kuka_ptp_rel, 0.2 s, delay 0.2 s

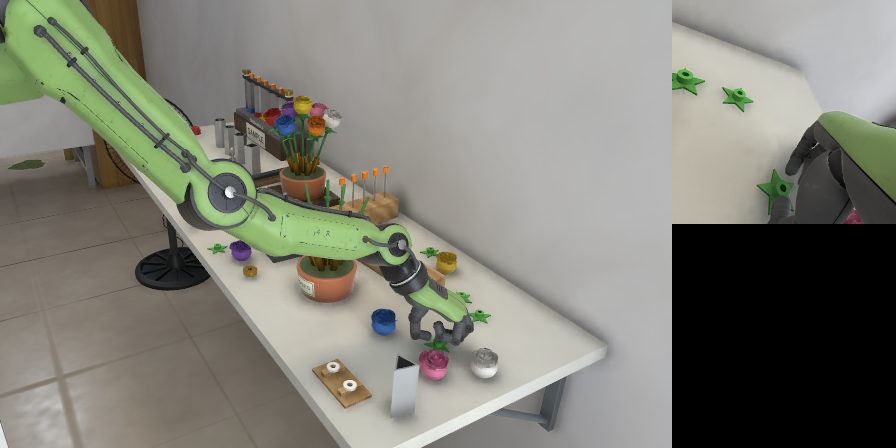R joints 25 28 40 -40 46, 531 -516 849, 0 0 -100, 61 -79 0, 13, tips 17 27 107, 17 67 108, 6 44 74, -10 40 66. Torso joints 881. Base. Camera -199 -951 1492, 65 61 -45, 69 -72 2

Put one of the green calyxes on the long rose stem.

PTP_REL {A1 -0.18, A2 0.04, A3 0.31, A4 -0.13, A5 0.10}
GRIP(13.3)
